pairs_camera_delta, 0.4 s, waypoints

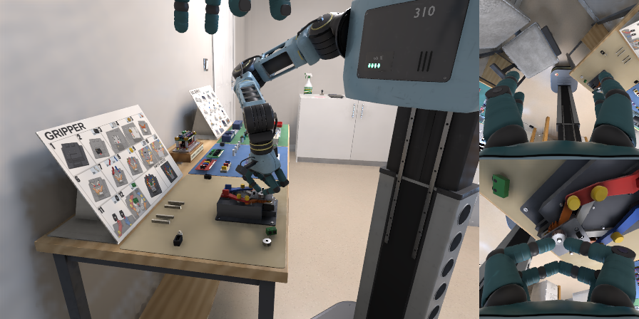R 77 93 767, 14 88 45, -68 -24 69, 9, tips 19 -12 109, 19 13 109, -19 4 107, -19 -6 106. L -17 -141 261, 0 94 33, -50 -29 82, 112, tips 19 66 131, 19 -66 131, -19 -66 131, -19 66 131. Base. Camera 401, 0 -94 -33

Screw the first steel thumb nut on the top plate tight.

R: position x=+6 y=+7 z=-18 rotation rx=-0.4 ry=+53.8 rz=+18.8 grip=-9 thumb thumb_x=+0 thumb_y=+15 thumb_z=-13 index index_x=+0 index_y=-22 index_z=-20 middle middle_x=+0 middle_y=-17 middle_z=-17 ring ring_x=+0 ring_y=+17 ring_z=-16 | L: position x=+0 y=+0 z=+0 rotation rx=+0.0 ry=+0.0 rz=+0.1 | base forward=+0 left=+0 turn_left=+0.0
